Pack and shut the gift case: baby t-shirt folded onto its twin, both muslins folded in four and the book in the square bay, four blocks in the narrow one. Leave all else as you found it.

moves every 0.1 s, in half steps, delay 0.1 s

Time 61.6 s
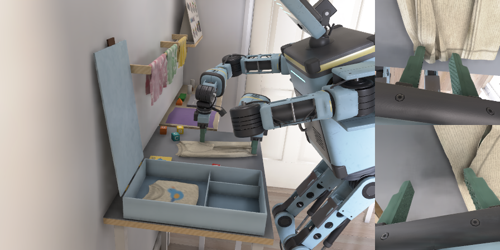C522 R525654596501599511486511402066e561583656 L579654569502599517514483598039e552590488

R501456504492500499500e507474519 L495450468498500500500
R500448500492500501500 L493448451494500501500
R500448498490500501500 L491454443488500500500e495454464
R499456496488500502500 L492464449486500500500e496456472
R500476498492500501500 L496482470
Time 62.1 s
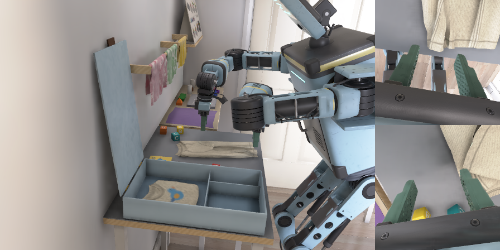C522 R525642597500600503486503401061e563577660 L577642559502599512514488598049e550581480

L499494490
hold
hold
hold
R498500500500502498500 L492500499500496500500
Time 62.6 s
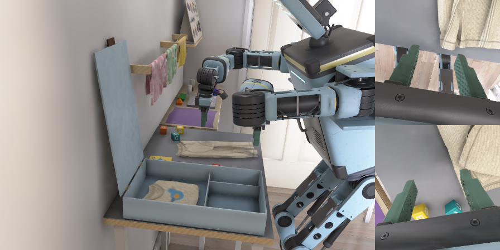C522 R525639596500600500486500401061e564576662 L577640555502600509514491599049e550578478

R498500502497508496500 L483500496500490498500
R496502503497514496500 L471500492499482494500
R495502505497520494500 L458500490499476492500
R495502505497522492500 L452500487501474490500
R495502505497524490500 L450500487501472490500
